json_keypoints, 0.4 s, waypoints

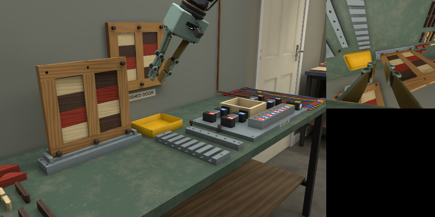R 816 148 259, 45 24 -86, 15 93 34, 30. Base. Camera 87 803 412, 71 -65 -28, -69 -73 -3
{"arm": {"points": [761.8, 119.2, 361.6, 812.5, 124.9, 250.2, 820.0, 171.3, 267.2]}, "base": [0.0, 0.0, 0.000]}

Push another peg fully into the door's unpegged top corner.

{"arm": {"points": [796.2, 15.7, 311.0, 799.8, 49.6, 193.3, 820.3, 89.1, 215.9]}, "base": [0.1, 0.1, -0.001]}
